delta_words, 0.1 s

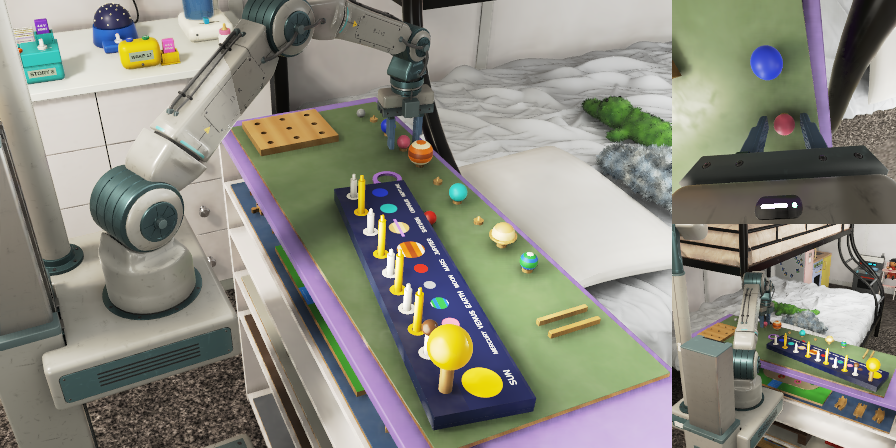R 141 725 1408, -1 100 0, 97 1 23, 45. Base. Camera 754, -1 56 83, 100 1 0

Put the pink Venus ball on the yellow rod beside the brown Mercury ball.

R right 1 close 40 B500500500
